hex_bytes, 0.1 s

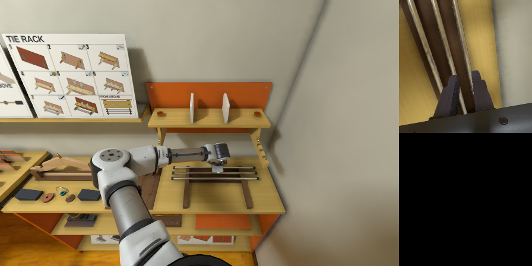R 78 633 519, -1 89 46, -2 -46 89, 20. Base. Head 0 39. Camera 731, 0 63 78, 100 0 0

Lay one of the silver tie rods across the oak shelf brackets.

800800800800800800D20800800800800800
